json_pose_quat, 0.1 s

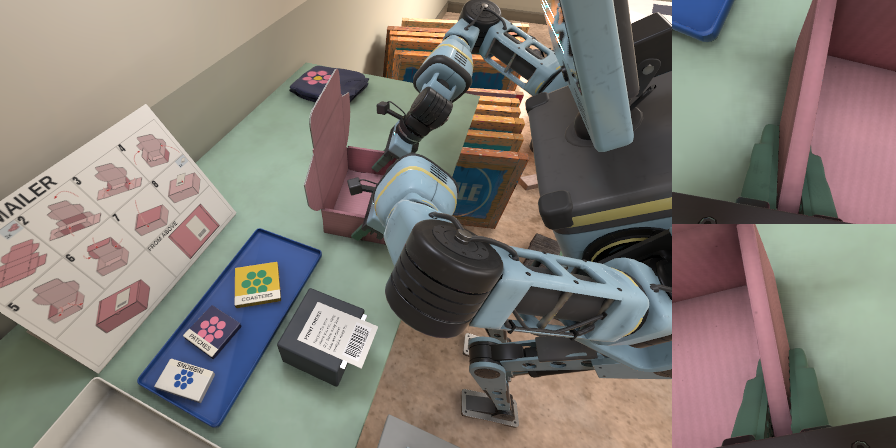R 524 -147 34, 51 1 -86, 1 -100 0, 10. L 522 83 23, 48 1 -88, 1 -100 0, 9. Base. Camera 423 593 641, 19 -63 -75, -96 -27 -2
{"right": {"position": [0.524, -0.147, 0.034], "rotation": [0.003, -0.965, -0.006, -0.263], "gripper": 0.010}, "left": {"position": [0.522, 0.083, 0.023], "rotation": [0.002, -0.969, -0.005, -0.245], "gripper": 0.009}, "base": [0.000, 0.000, 0.000]}

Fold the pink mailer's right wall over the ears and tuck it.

{"right": {"position": [0.525, -0.147, 0.014], "rotation": [0.006, -0.966, -0.004, -0.257], "gripper": 0.007}, "left": {"position": [0.522, 0.084, 0.007], "rotation": [0.003, -0.965, 0.000, -0.261], "gripper": 0.008}}
